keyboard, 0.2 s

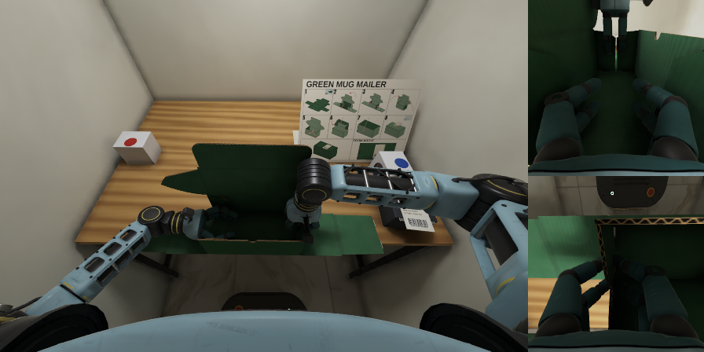R 100 533 214, 1 100 0, -100 1 1, 0, tips 18 -11 129, 19 1 128, -19 1 128, -19 -11 129. L -94 552 214, 99 13 -1, -1 1 -100, 40, tips 19 30 131, 19 -27 131, -19 -30 131, -19 30 131. Base. Head 0 54. Camera 1386, 0 81 58, 100 0 0

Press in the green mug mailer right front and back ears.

L> z7
